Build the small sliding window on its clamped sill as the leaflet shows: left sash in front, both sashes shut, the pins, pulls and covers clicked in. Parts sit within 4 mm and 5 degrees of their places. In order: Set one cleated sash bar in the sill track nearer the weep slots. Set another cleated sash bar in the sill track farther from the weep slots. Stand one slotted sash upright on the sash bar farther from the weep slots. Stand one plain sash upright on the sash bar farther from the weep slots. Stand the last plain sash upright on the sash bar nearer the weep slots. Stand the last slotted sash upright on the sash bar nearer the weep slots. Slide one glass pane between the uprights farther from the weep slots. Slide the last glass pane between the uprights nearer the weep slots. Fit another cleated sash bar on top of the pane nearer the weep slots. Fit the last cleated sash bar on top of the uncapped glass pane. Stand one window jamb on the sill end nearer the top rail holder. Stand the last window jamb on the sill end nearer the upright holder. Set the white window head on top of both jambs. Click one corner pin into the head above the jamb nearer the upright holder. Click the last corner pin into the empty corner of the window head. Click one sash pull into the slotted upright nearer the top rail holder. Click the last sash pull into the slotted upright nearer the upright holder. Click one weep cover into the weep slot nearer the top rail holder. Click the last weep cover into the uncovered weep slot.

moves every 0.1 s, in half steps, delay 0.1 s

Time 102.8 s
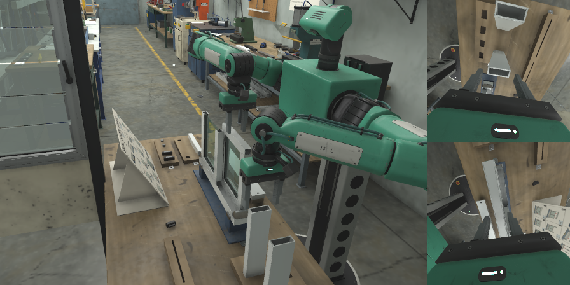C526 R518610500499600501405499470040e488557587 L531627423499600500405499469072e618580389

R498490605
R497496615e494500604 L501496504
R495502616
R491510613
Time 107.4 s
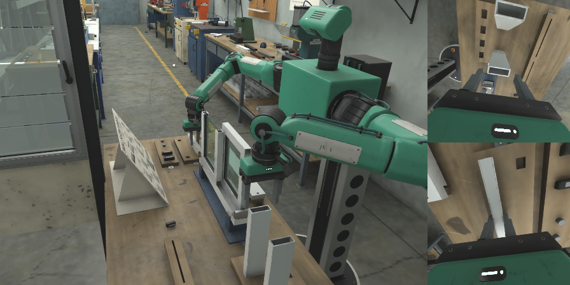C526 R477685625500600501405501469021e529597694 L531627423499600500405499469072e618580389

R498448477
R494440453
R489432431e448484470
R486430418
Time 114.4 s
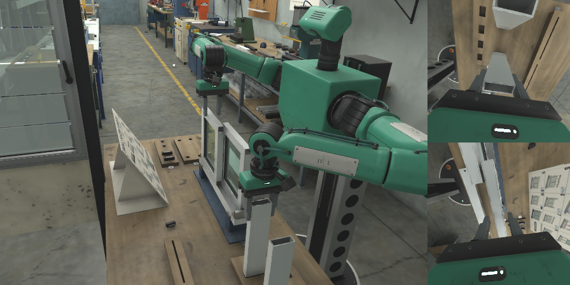C526 R498612540499600501405499469040e486564631 L531634423499600500405499469056e618582389

R471476573500480506500 L470428569
R459480593500474506500e527514588 L461440587
R457482602500472508500e536516594 L459452595
R457484602500470508500e540522593 L458462597
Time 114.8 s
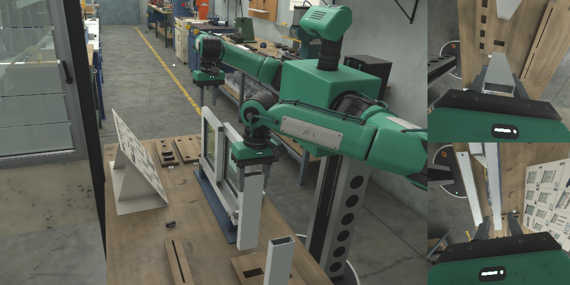C526 R492607553495600501410496456040e490565644 L525620436499600500405499469056e607574391

R459484601502470509500e543526590 L458468599
R458486599502470509500e546528584 L457472600
R455486600501472511500e551528582 L457476600e405456546
R453490599502472509500e553530576 L455480600e409460549
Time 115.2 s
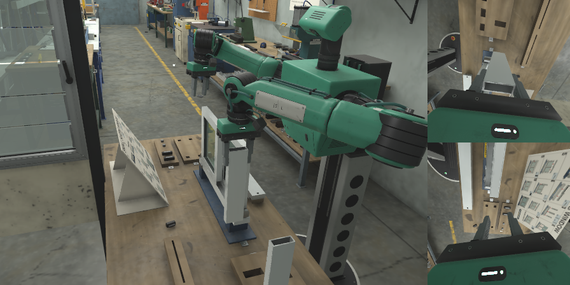C526 R483604574489599500422491438040e500570664 L516614456500600500405500469056e588564397

R453492599502470509500e554532570 L457482600e409464555
R451494599502470509500e554532564 L458484599e412470560
R450494597502470509500e555530558 L457484600e413472566
R452494597501470511500 L458486599e417476571
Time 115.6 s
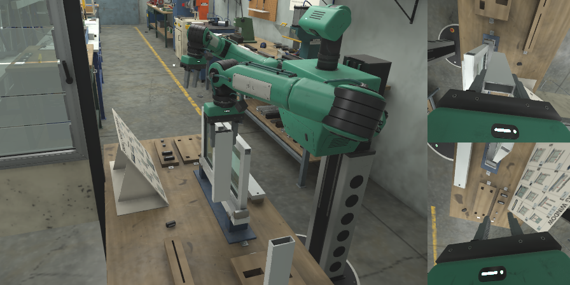C526 R472602595483599497438487423040e512576680 L506610478500600500405500469056e569556408

R453492595501470511500 L458486599e421480574
R457490592502472509500 L458486599e426482578
R460490583502476509500 L460486599e429484583
R471494563501484504500 L460486599e434488586
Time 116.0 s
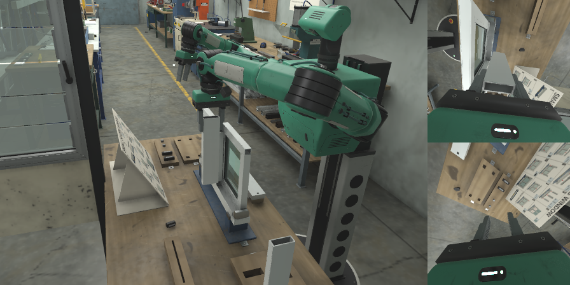C526 R462601616478597494457485411040e523582690 L497608499500600500405500469056e552551424

R481494543501494502500 L460486599e438490589
R493496521 L462488598e443494593
L464488598e448496596
L464488600e452500599
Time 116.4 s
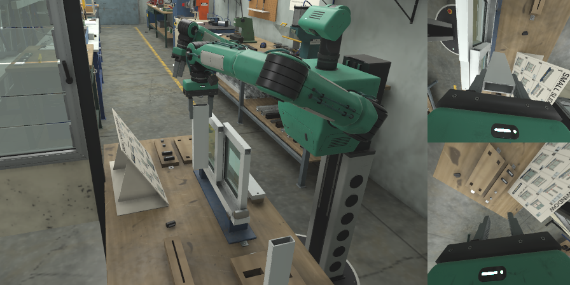C526 R457601626477597493463484408040e527584693 L488606521500600500405500469056e539548443

L465488603e457500602
L467492603e460506605
L469492602e466510607
L477496604e471512610
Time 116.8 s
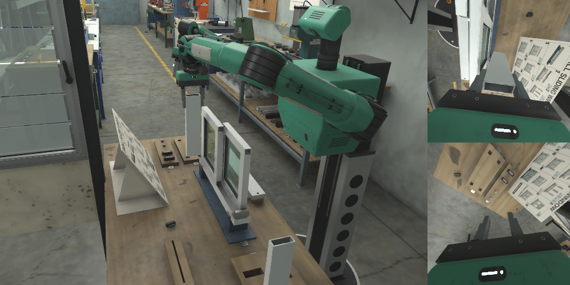C526 R457601626477597493463484408040e527584693 L480604543500600500405500469056e530548464

L488500602e481512605
L510510589e487512583
L531518570e494508556
L557528544e499502520
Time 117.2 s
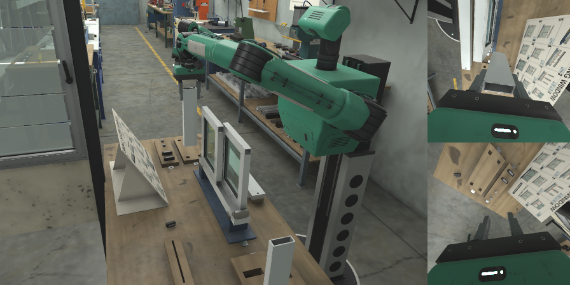C526 R457601627477597493463484408040e527584693 L477605565500600500405500469056e526550484

L571532521e501500496
L565526503e500500485
L549516496e499500487
L526506494e500500494
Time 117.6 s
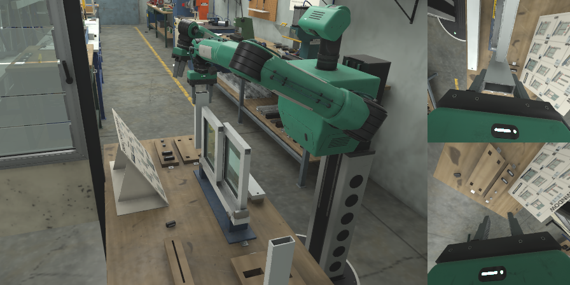C526 R457601626477597493463484408040e527584693 L489612571499600500405499469056e526550485

hold
hold
hold
L504496499
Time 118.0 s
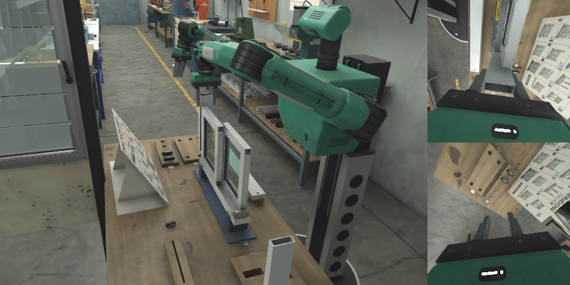C526 R457601626477597493463484408040e527584693 L492613571500600500405500469056e527549484

hold
R505496497
R505494495 L505496495
hold
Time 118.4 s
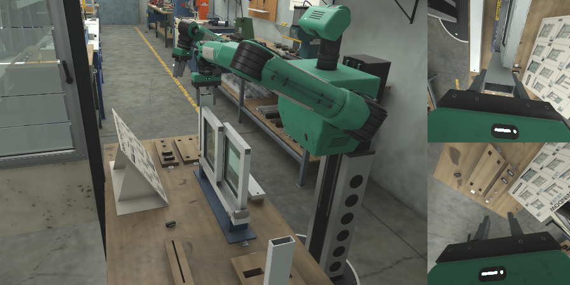C526 R457600626477597493463484408040e527584693 L492613571500600500405500469056e527549484

R503496495
R503498497
hold
L503498497
L504504491
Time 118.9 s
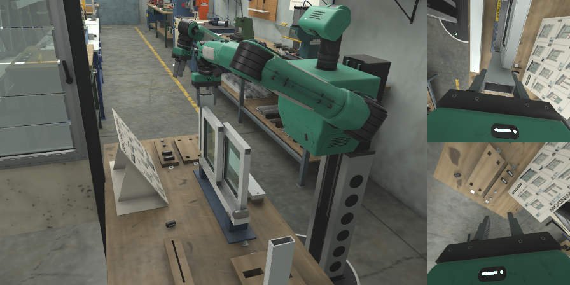C526 R457600626477597493463484408040e527584693 L492613570500600500405500469056e527549483

L506510485
L506516485
L504520491
L505524497
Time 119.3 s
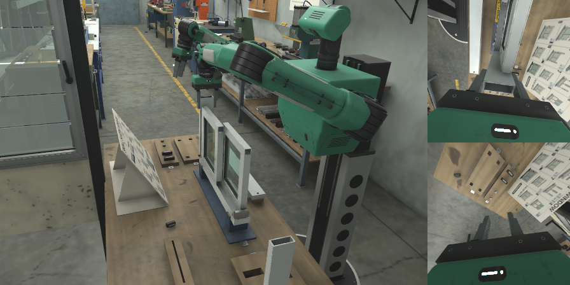C526 R457600626477597493463484408040e527584693 L493616568499600501405500469056e526550481

L504524499
L502522499500498500500
L502518499e497508505
L504510499
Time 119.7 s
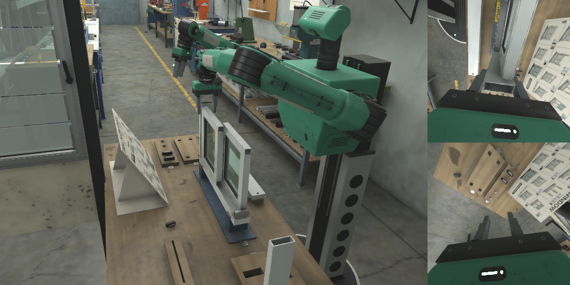C526 R457600626477597493463484408040e527584693 L493621568500600500405500469056e525553481

hold
hold
hold
L502500499500500500516
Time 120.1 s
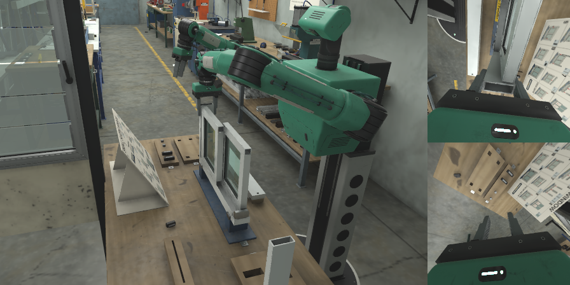C526 R457600626477597493463484408040e527584693 L493623568499600501405500468056e525553481

hold
hold
hold
hold
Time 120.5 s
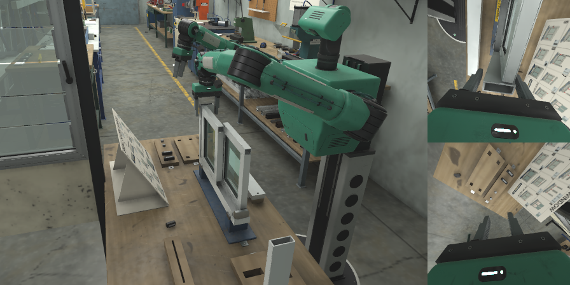C526 R457600626477597493463484408040e527584693 L493623568499600500405500469072e525553481

hold
hold
hold
hold
L501498498
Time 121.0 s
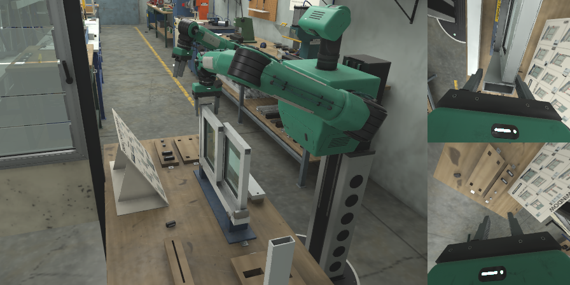C526 R457600626477597493463484408040e527584693 L493623568500600500405500469072e525553481

hold
hold
hold
L503496497
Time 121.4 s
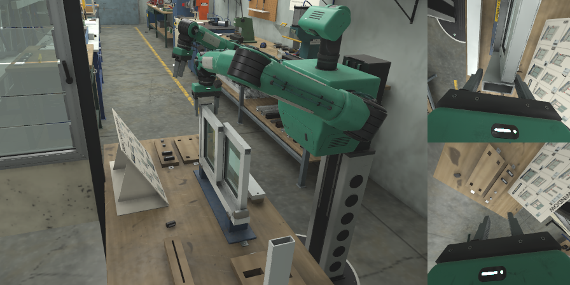C526 R457600626477597493463484408040e527584693 L492623568500600500405500468072e525553481

L503478497
L502456499
L504442499
L505438497e512476503
